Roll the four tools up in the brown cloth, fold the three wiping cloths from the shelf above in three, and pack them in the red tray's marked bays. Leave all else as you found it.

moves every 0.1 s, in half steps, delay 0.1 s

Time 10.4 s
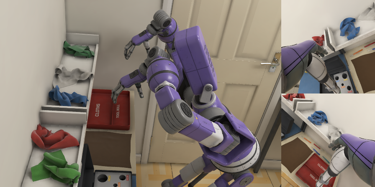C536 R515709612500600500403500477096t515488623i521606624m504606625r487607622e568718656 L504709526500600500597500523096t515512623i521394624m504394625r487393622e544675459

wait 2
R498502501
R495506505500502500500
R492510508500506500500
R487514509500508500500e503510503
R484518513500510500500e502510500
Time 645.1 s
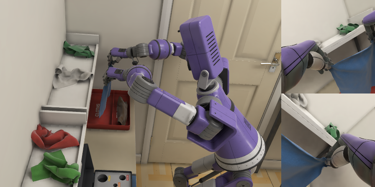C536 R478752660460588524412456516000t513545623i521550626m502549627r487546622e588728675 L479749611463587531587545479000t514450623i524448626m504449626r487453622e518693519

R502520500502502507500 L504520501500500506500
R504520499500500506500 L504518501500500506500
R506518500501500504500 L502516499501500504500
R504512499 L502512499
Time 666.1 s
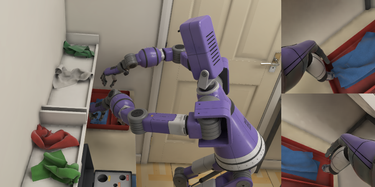C536 R476788658490599502402490520023t515527624i521565625m504566625r487566622e578733671 L464811605498600505599502488016t515475624i515432625m506457574r490460566e520746531

hold
L498502500
hold
hold
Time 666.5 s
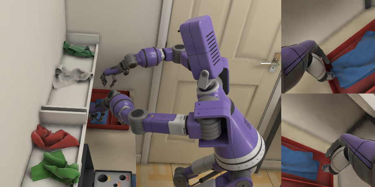C536 R476788658490599502402490520023t515527624i521565625m504566625r487566622e578733671 L464812605499600505599501488016t515475624i515432625m506457574r490460566e520747532

hold
L500504500
L500508500
L500512500
L500512500
L502512500
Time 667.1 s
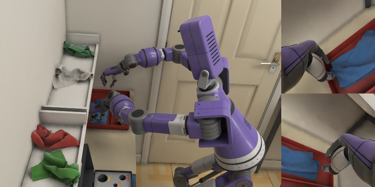C536 R476788658490599502402490520023t515527624i521565625m504566625r487566622e578733671 L464813605499600505599501488016t515475624i515432625m506457574r490460566e520748532

L502512500
L500514500
L500514500
L500512500
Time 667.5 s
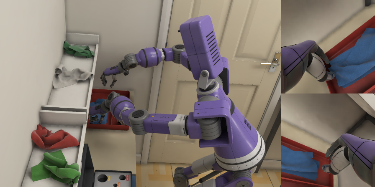C536 R476788658490599502402490520023t515527624i521565625m504566625r487566622e578733671 L464816605499600505599501488016t515475624i515432625m506457574r490460566e521749533

L500510500
L500512500
L500512500
L500512500
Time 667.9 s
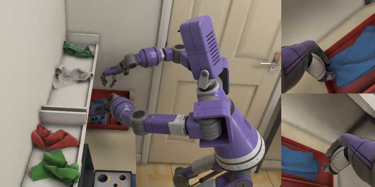C536 R476788658490599502402490520023t515527624i521565625m504566625r487566622e578733671 L464818605499600506599502488016t515475624i515432625m506457574r490460566e522750534

L500506500500498502500
hold
hold
Lt500499500
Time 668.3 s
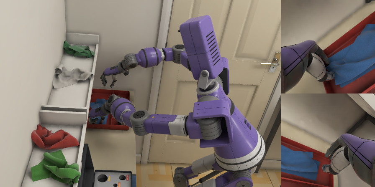C536 R476788658490599502402490520023t515527624i521565625m504566625r487566622e578733671 L464820605498600505599502489016t515475624i515432625m506457574r490460566e523751534

L500502502t500495500i500504500
L499502504500502498500
L499502506t500495500i500504500
L499502506t500496500i500505500
L499502504t500496500
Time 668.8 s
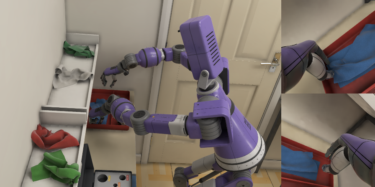C536 R476788658490599502402490520023t515527624i521565625m504566625r487566622e578733671 L464820605499600505599501488010t515471624i515435625m506457574r490460566e523751535

Lt500496500i500505500
Lt500496500i501505500
Lt500496500i501505500
Lt500496500i501505500
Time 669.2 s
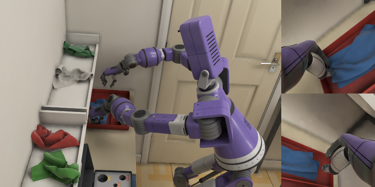C536 R476788658490599502402490520023t515527624i521565625m504566625r487566622e578733671 L464820606499600506599501488003t515466624i516440626m506457574r490460566e524751536

Lt499495500i500505500
Lt499495500i500505500
Lt500495500i501506500
Lt500494500i501506499
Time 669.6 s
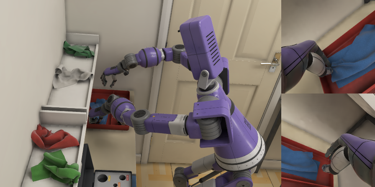C536 R476788658490599502402490520023t515527624i521565625m504566625r487566622e578733671 L464820606499600505599501488000t515462625i516445626m506457574r490460566e524751536

Lt500493499i501507498
Lt500494499i500503499
Lt501490497i501510497m500500499r500500499
Lt502484494i503517494m500500497r500500497
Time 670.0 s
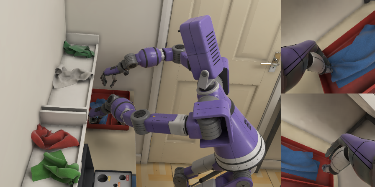C536 R476788658490599502402490520023t515527624i521565625m504566625r487566622e578733671 L464820606499600505599501488000t514460626i516446626m506457574r490460566e524751536

L500498500t503480491i504521491
L502488500500500502500m500500497r500500497
L504478501t503482493i503517492m500500497r500500497
L506472501501500504500m500500497
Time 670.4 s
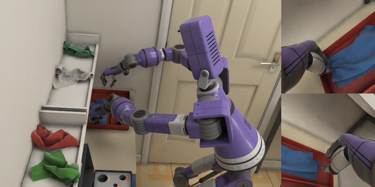C536 R476788658490599502402490520023t515527624i521565625m504566625r487566622e578733671 L464819606498600505599502488000t513458624i517451625m506457571r490460563e523751536

L505472503m500500497r500500497
L505472503501500502500m500500497r500499497
L505476503500500502500m500500497
L504486501500500502500i502516493m500500497r500499497
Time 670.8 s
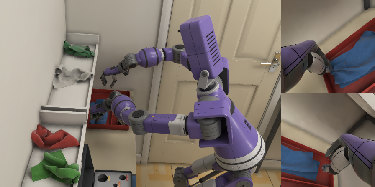C536 R476788658490599502402490520023t515527624i521565625m504566625r487566622e578733671 L465813606496600506599505488000t512458624i517450625m506457567r490459559e521749533

Lm500500497r500499498
Lt504483494i502515494m500499498r500499498
Lt502494498i499506498m500500497r500499498
Lt502498499i499502499m500499500r500499500
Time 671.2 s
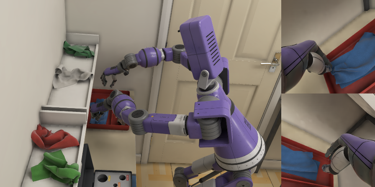C536 R476788658490599502402490520023t515527624i521565625m504566625r487566622e578733671 L465812606496600506599505488000t512457624i517449625m506456564r490458556e521748532

L500500500t503499499i501500500m500500504r500501503
Lm500500506r500502506
Lt502499499i500498500m500501507r500502507
Lt501497499i500499500m500500506
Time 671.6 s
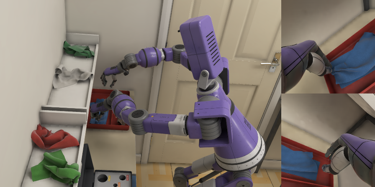C536 R476788658490599502402490520023t515527624i521565625m504566625r487566622e578733671 L465812607496600506599505488000t513460624i518450625m506456568r490459560e521748532

Lr500500503
hold
Lt502496499r500500501
hold
hold
Lr500500501
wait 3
